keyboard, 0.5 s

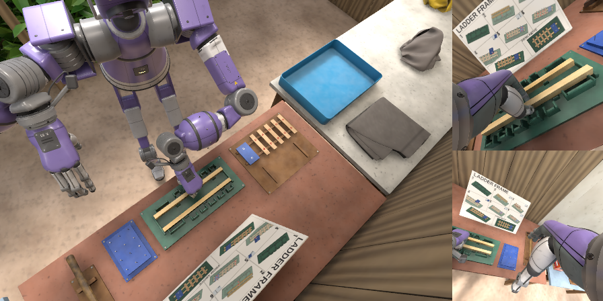R -291 588 222, 0 100 0, 42 0 -91, 96, tips 15 -12 123, 21 106 124, 4 106 125, -13 107 122. L -64 924 266, 0 100 0, -65 0 76, 1, tips 15 -37 124, 16 -60 125, 7 -45 63, -10 -43 56. Base. Camera 1770, 7 90 42, 100 -8 0

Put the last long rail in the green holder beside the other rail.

L> f11 x1 thumb 0 4 1 index 0 -3 2
